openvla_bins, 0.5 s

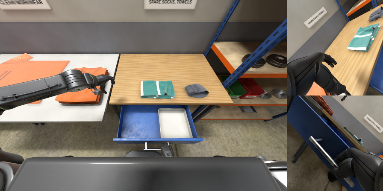R 111 334 594, -5 34 94, -19 -92 33, 0, tips 14 38 102, 20 45 106, 4 33 100, -9 36 47, -18 35 43. L -200 -47 558, 6 47 88, -42 81 -40, 60, tips 12 -3 104, 20 -76 105, 5 -76 105, -8 -34 55, -18 -33 50. Base. Head 0 55. Camera 1402, 0 -57 -82

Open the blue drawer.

128 129 125 128 128 128 48 127 115 130 128 141 128 129 145 131 128 128 129 128 127 129 128 128 128 128 128 128 190 128 128 128 128 128 128 128 128 128 128 128 128 128 128 128 128 128 128 128 128
